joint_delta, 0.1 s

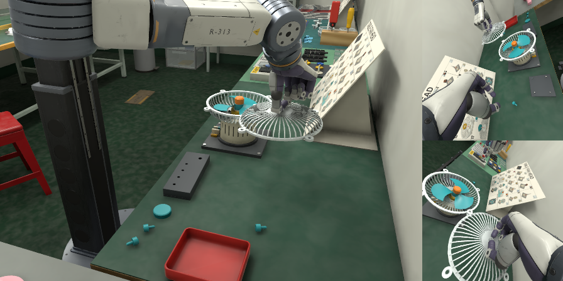R joints 82 48 -90 94 105 -53 -37, 557 -144 166, 1 -1 -100, 26 97 -1, 1, tips 18 34 107, 19 56 108, 6 43 67, -10 41 60, -21 40 54. L joints 46 73 -47 118 93 -61 -23, 460 258 191, 0 0 -100, -50 87 0, 5, tips 15 -32 125, 15 -62 125, 6 -43 74, -10 -40 66, -21 -39 60. Torso joints 728. Base. Camera 628 -820 459, -28 83 -48, 95 32 0

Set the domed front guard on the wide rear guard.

R514487487585438524620499t501502498i501497498m500500500r500500500l500499500 Lt500500500i500500500m500500500l500500500 B500500500
